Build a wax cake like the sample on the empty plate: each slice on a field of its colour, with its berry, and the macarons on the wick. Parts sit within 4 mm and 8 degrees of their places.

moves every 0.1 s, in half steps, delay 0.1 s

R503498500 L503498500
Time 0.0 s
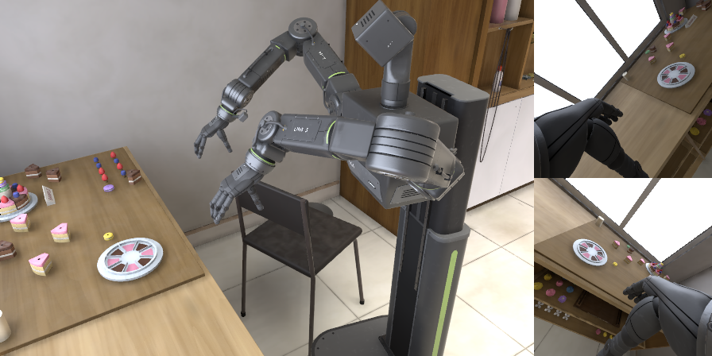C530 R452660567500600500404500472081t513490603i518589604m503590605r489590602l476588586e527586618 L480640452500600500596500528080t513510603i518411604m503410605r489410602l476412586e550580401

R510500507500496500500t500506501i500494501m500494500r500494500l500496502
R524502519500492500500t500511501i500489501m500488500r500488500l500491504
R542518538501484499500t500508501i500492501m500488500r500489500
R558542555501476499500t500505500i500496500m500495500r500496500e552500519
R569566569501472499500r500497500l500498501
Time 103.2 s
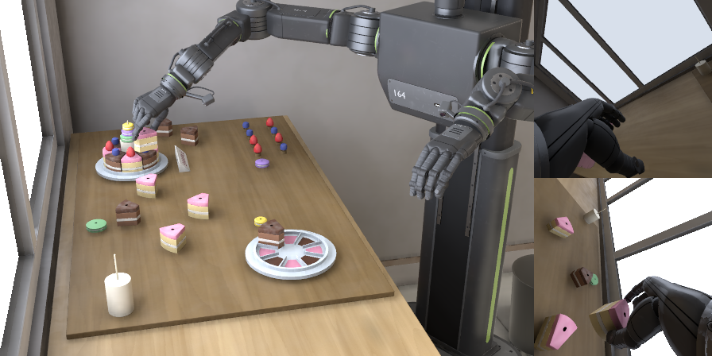C525 R433661643454589503454480413027t511512605i512566605m505538553r492536547l482535543e492614730 L565634519474593474566537566060t513497605i517424605m504425605r490424602l477423591e667614552

R598518408501472498500e483500456
R602518410501472498500
R604518414501472498500
R607518417501472498500t502516497
R609518421501474498500
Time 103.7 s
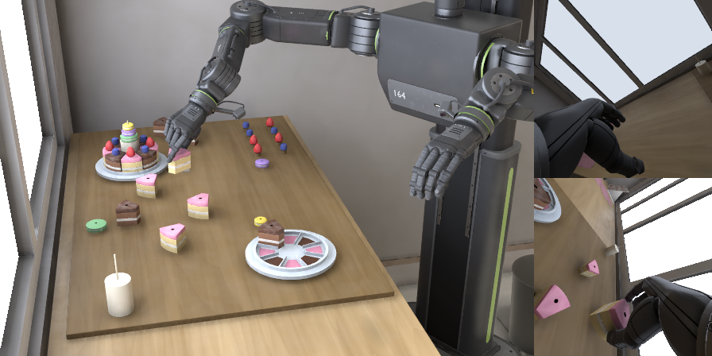C525 R455666623455589495473481406027t511512605i513566605m505538553r492536547l482535543e489614720 L565634519474593474566537566060t513497605i517424605m504425605r490424602l477423591e667614552

R613516427501474498500e487504445
R616516429500474500500e487504440
R618516435502474501500e489504437
R620518436503474499500e490508431
R621518441503474499500e492510427
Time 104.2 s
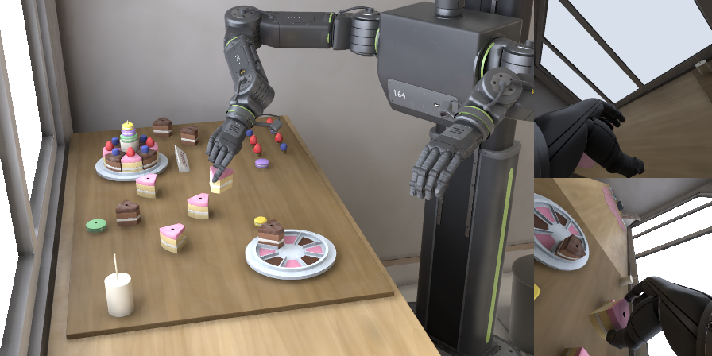C525 R477669609456589489490482402026t512513604i513566605m505538553r492536547l482535543e487615710 L565634519474593474566537566060t513497605i517424605m504425605r490424602l477423591e667614552

R622516444501474498500e497512426
R624516449501474498500e500512425
R619518453501476498500
R604524461500480500500
R582534472500484500500
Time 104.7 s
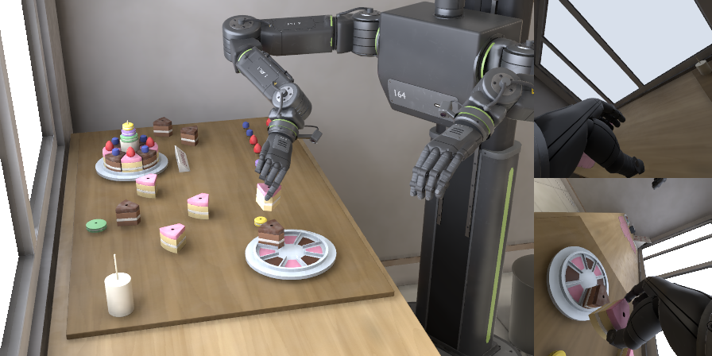C525 R503673596460590482508484402026t512513604i513566605m505538553r492536547l482535543e486618694 L566634519474593474566537566060t513497605i517424605m504425605r490424602l477423591e667614552

R550548484
R523558495
R506552501
R501538503
R501520503
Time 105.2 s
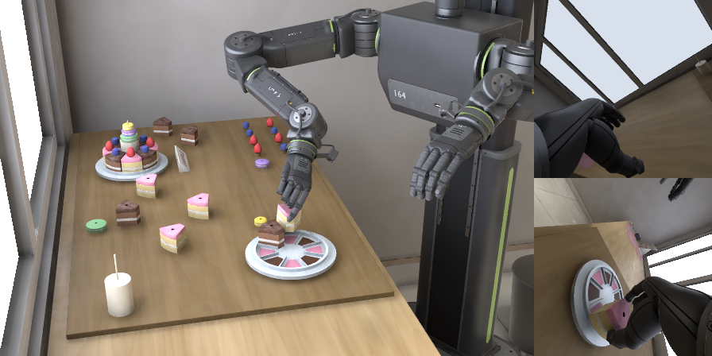C525 R511684593461590480513484402026t512513604i513566605m505538553r492536547l482535543e487627687 L565634519474593474566537566060t513497605i517424605m504425605r490424602l477423591e668614552

hold
hold
Rt503515497
hold
hold
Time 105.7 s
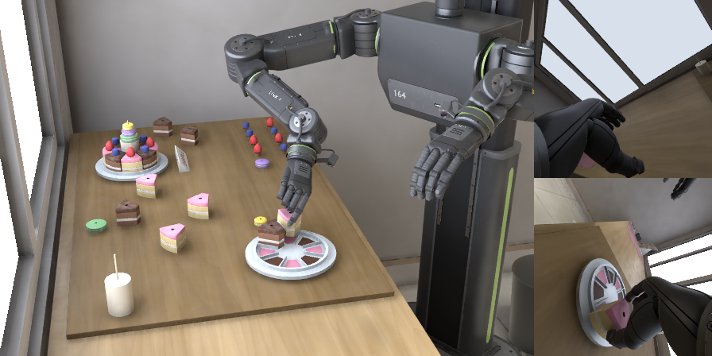C525 R511686593461590480513484402026t513513604i513566605m505538553r492536547l482535543e488628687 L566634519474593474566537566060t513497605i517424605m504425605r490424602l477423591e668614552

hold
R500498504t500515498
R497498505
hold
hold
hold
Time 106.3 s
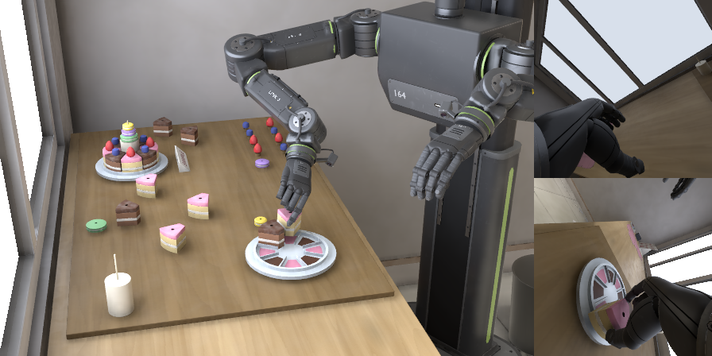C525 R511686593461590480513484402026t513513604i513566605m505538553r492536547l482535543e487628687 L566634519474593474566537566060t513497605i517424605m504425605r490424602l477423591e668614552

R501498503503500499500
R497494501513498493500e499470486
R495490497523496487500
R495490493520496488500
R499496490513498493500
R503500490
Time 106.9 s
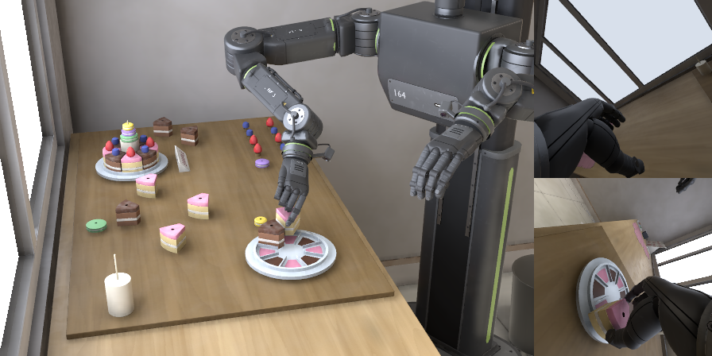C525 R510685593466593489514494401026t513513604i513566605m505538553r492536547l482535543e487621683 L566634519474593474566537566060t513497605i517424605m504425605r490424602l477423591e668614552

R501502489
R501502489
R502502488
R502502488
R501502489
